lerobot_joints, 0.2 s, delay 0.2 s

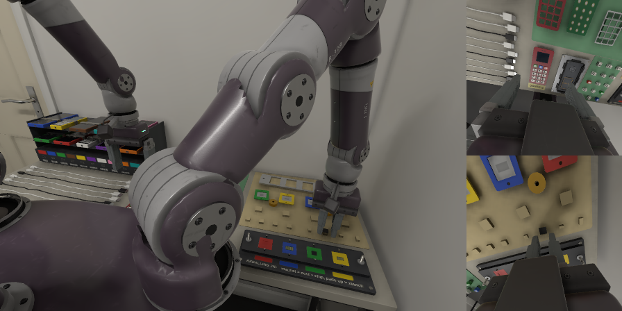R joints 41 46 -9 123 0 20 -33, 336 -429 30, 0 0 -100, -15 -99 0, 21. L joints -20 5 18 123 0 34 19, 332 92 143, 0 0 -100, 0 -100 0, 94. Torso joints 659. Base. Camera -128 -286 438, 88 19 -44, 22 -98 1
{"right_j1.pos": 41.0, "right_j2.pos": 46.3, "right_j3.pos": -9.4, "right_j4.pos": 122.9, "right_j5.pos": 0.1, "right_j6.pos": 20.1, "right_j7.pos": -32.7, "right_grip.pos": 22, "left_j1.pos": -19.5, "left_j2.pos": 5.0, "left_j3.pos": 17.7, "left_j4.pos": 123.1, "left_j5.pos": 0.0, "left_j6.pos": 34.4, "left_j7.pos": 19.5, "left_grip.pos": 100, "t1.pos": 658.7, "forward.pos": 0.0, "left.pos": 0.0, "turn_left.pos": 0.0}

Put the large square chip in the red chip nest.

{"right_j1.pos": 41.1, "right_j2.pos": 47.3, "right_j3.pos": -9.0, "right_j4.pos": 122.4, "right_j5.pos": 0.1, "right_j6.pos": 19.1, "right_j7.pos": -32.7, "right_grip.pos": 22, "left_j1.pos": -19.5, "left_j2.pos": 5.0, "left_j3.pos": 17.6, "left_j4.pos": 123.1, "left_j5.pos": 0.0, "left_j6.pos": 34.4, "left_j7.pos": 19.5, "left_grip.pos": 100, "t1.pos": 658.7, "forward.pos": -0.2, "left.pos": -0.1, "turn_left.pos": 0.0}
